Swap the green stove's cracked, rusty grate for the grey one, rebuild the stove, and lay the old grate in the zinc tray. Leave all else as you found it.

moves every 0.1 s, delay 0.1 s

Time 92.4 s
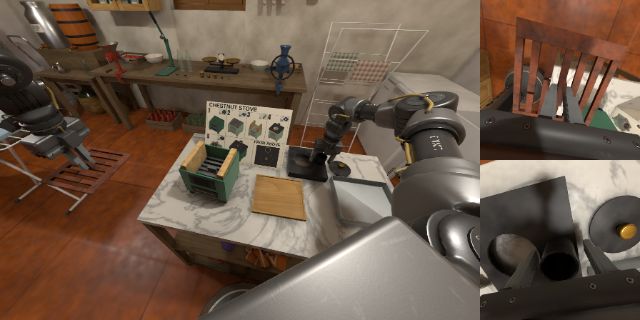C546 R599644393500600500598500481076e610548339 L385584327500600500520500598012e379502266 E477546

R500500500500500500460
R500500499500500500460
R501499499500500500460
R501499499500500500460
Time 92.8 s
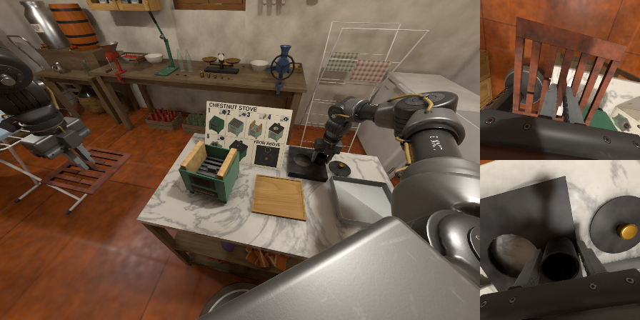C546 R599645393500600500598500481050e610548339 L385584327500600500520500598012e379502266 E477546

R501499499500500500490
R501499499500500500490
R501499499500500500490
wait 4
R500492500
R500483500
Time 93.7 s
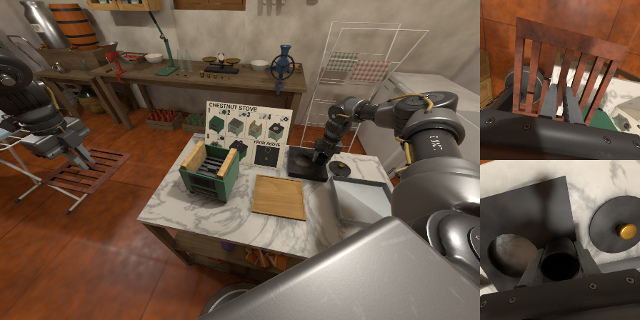C546 R599645393500600500598500481048e610548339 L385584327500600500520500598012e379502266 E477546

R499468500501500501500
R499457499
R503452497501498503500
R509458496501495502500
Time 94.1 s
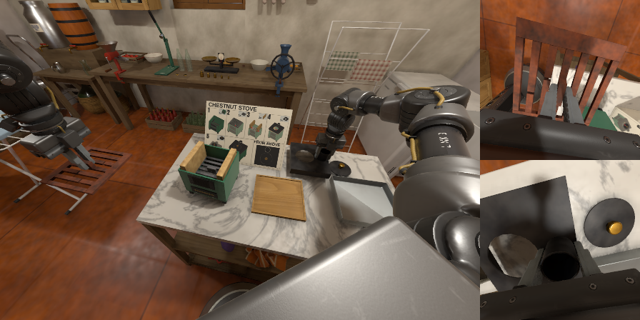C546 R599633392502600499598498481048e612541336 L385584327500600499520501598012e379502266 E477546

R516472495501489502500
R522487494501484502500
R526494493500482502500
R524494492500482502500
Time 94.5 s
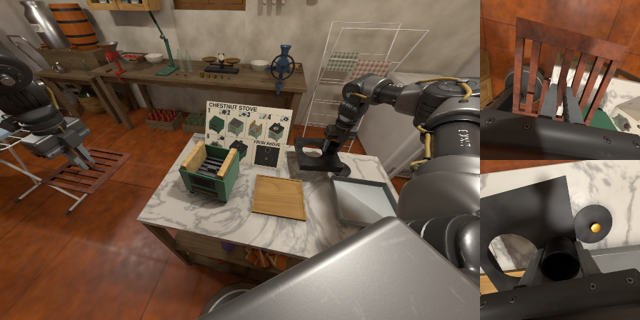C546 R606624391501600500600499497048e615538334 L385584327500600500520500598012e379502266 E477546

R515491490501482502500
R504487487501481502500
R487481484500482502500
R473477481499484502500e508489490
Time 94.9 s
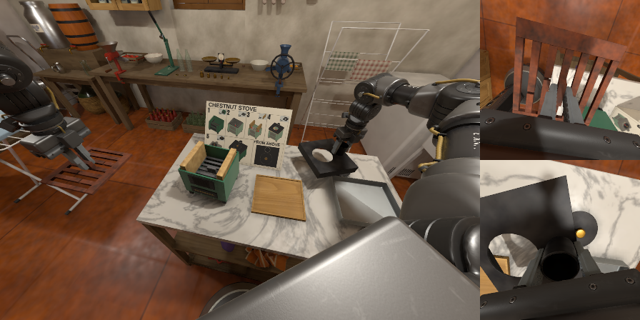C546 R612622387501600501596498528048e621537328 L385584327500600499520501598012e379502266 E477546

R461474481500486502500e505488493
R455473480499489502500e501490497
R451473481499491502500e496487501
R451475482499492502500e492484504
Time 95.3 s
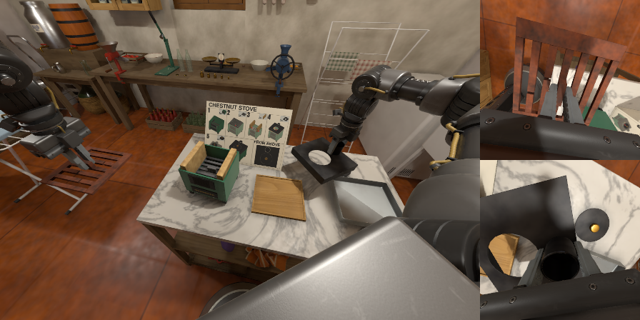C546 R597613380502600501589498546048e622532327 L385584327500600500520500598012e379502266 E477546

R451475482499491502500e488480506
R452475482499491502500e485477507
R451474482499492502500e481474508
R451474482499492502500e479475509
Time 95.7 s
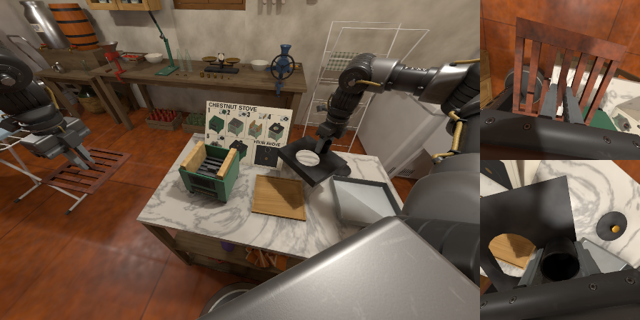C546 R577605373502600501582498557048e616523329 L385584327500600499520501598012e379502266 E477546

R451475483498491502500e477477510
R450477485498491502500e471474511
R448478488499492502500e465471511
R448480490499492502500e464475511
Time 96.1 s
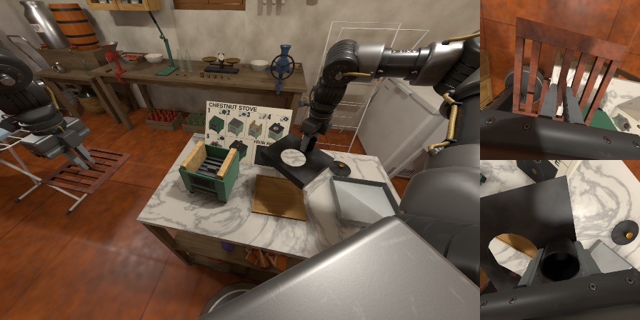C546 R560598368501600501575499566048e608516333 L385584327500600500520500598012e379502266 E477546

R446481492499491502500e460480513
R446484495499490501500e458484513
R446486499499490501500e455487513
R446488501498490502500e453489511
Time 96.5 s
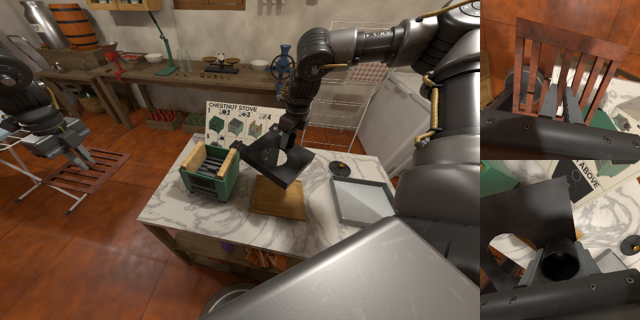C546 R538592365501600501566498575048e591507338 L385584327500600500520500598012e379502266 E477546

R447490504499490502500e453491509
R448492506499490502500e452494508
R448493508499491501500e450497507
R448494509499491502500e448499505
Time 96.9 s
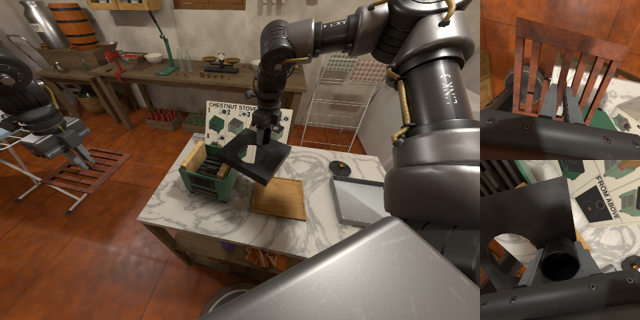C546 R514589367501600501553499585048e565503343 L385584327500600500520500598012e379502266 E477546

R448495510499490502500e448500502
R448495511499490501500e446502499
R448495510499491501500e444504496
R450495509500491501500e445505492
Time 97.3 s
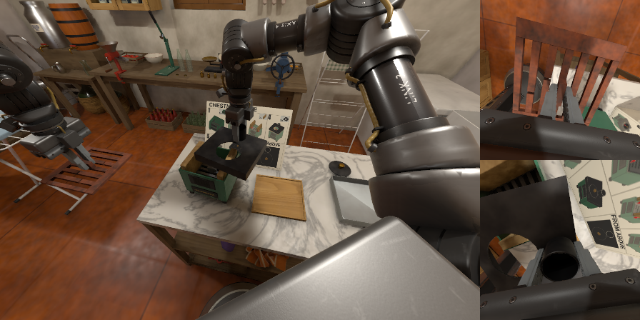C546 R491589372501600500541499591048e541504342 L385584327500600500520500598012e379502266 E477546

R455498509500491501500
R461502507499492501500
R477507504
R491511501
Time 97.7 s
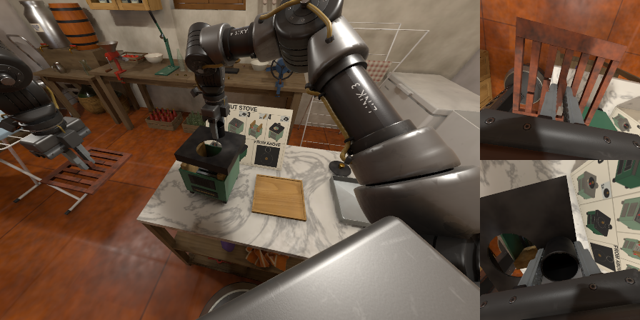C546 R473590376501600501529499596048e523509338 L385584327500600500520500598012e380502266 E477546

R501506499
hold
hold
R501495497498500501500
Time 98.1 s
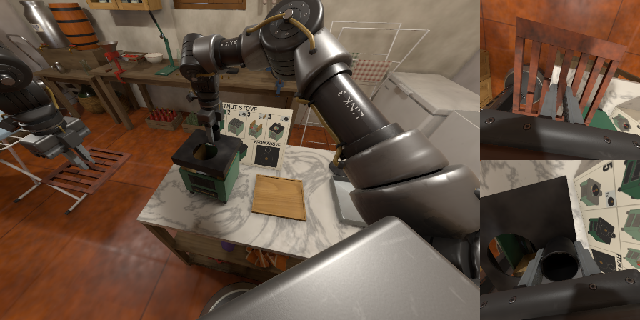C546 R472594376501600501529498596048e522510339 L385584327500600499520500598012e379502266 E477546

hold
R501500497497500501500
R501508497497499501500
R502514497
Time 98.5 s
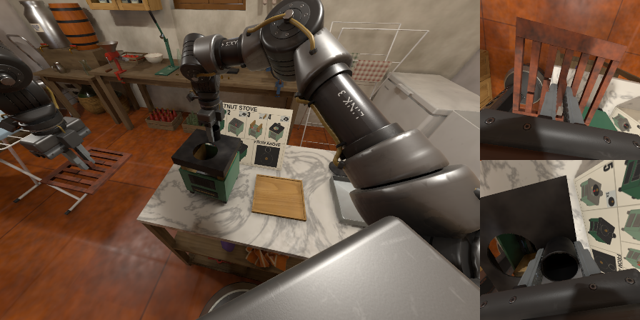C546 R472594376501600501529499596048e523511339 L385584327500600500520500598012e380502266 E477546

R502515497498499500500
R501512497
R500510496
R501506496
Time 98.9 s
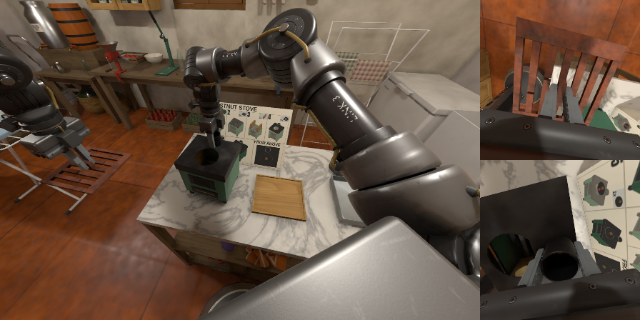C546 R472602376501600500528500596048e522515341 L385584327500600500520500598012e379502266 E477546

hold
hold
hold
hold
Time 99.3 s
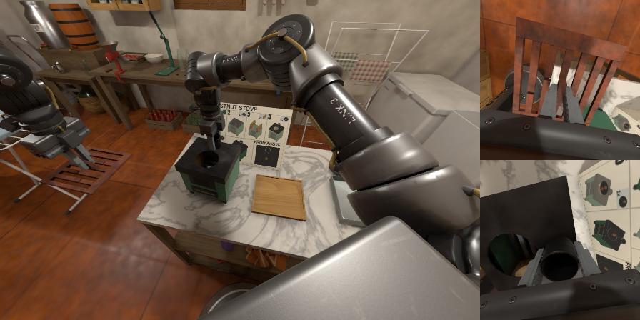C546 R472604376501600500528500596048e522517342 L385584327500600500520500598012e379502266 E477546

R501502498500500500528
hold
hold
hold
hold
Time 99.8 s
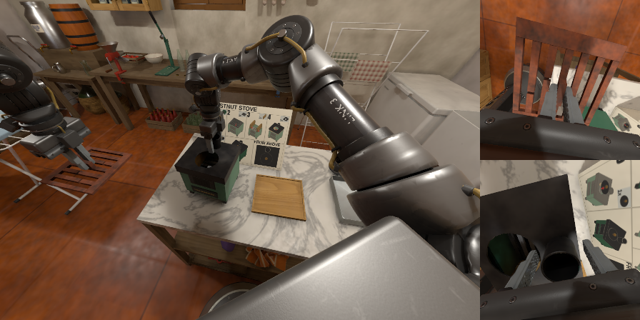C546 R472604376501600500528500596076e522517342 L385584327500600500520500598012e379502266 E477546

hold
R501494499
R501485499
R502471499
R504458500500501500500
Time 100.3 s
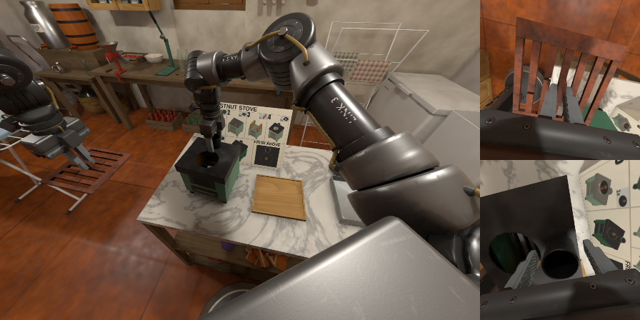C546 R472601376501600500528500596076e522513341 L385584327500600500520500598012e379502266 E477546

R515458500500505500474
R534469501500510500500
R550485502500514500500
R557496504500516500500
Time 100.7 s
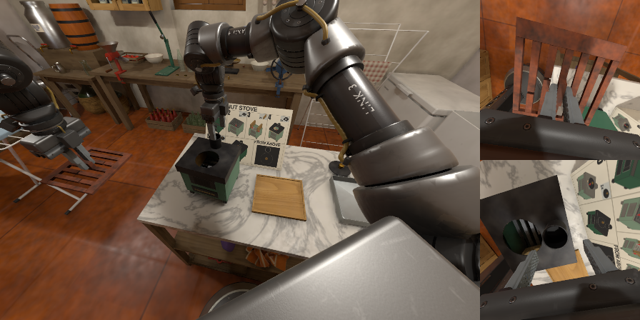C546 R481586377501600500537499593076e535505341 L385584327500600500520500598012e380502267 E478546

R558502504500516500500
R556505503500516500500
R554507502500516500500
R555509502500516500500
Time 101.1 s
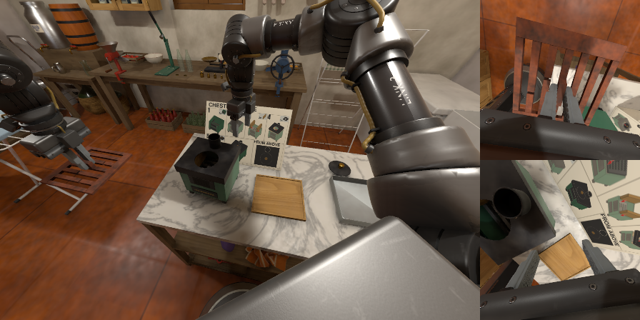C546 R501587378501600500556500583066e551505344 L385584327500600500521500598012e379502266 E477546

R555510503500516500500
R556511503499516500500
R556513503499516500500
R554513503500516499500e541509493
